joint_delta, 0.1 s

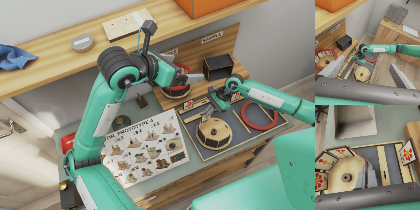R joints 28 34 -43 96 -104 74 -60, 537 -119 98, -5 62 -78, 100 9 0, 3. L joints 61 24 -28 127 -97 89 14, 471 24 555, 20 -81 -56, -95 -30 9, 110. Torso joints 826. Base. Camera 112 181 958, 56 -10 -82, -35 -93 -13

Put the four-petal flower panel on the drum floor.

R497498498494498496495497 B500500500
